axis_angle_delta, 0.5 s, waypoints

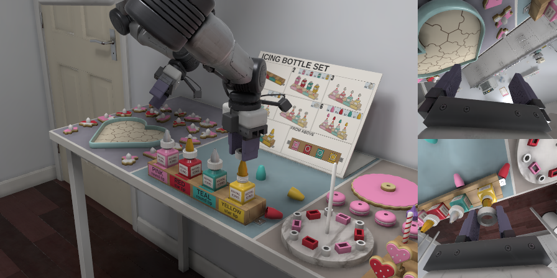R 383 -255 159, 0 0 -100, 61 -79 1, 35. L 114 180 140, -50 -59 -64, 18 -79 59, 94. Base. Camera 363 -1196 570, -6 92 -38, 100 6 0

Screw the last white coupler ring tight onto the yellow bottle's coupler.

right position: 0.2 0.0 -3.6; gripper: 2.6
left position: 0.0 0.0 0.0
base: 0.0 0.0 0.0
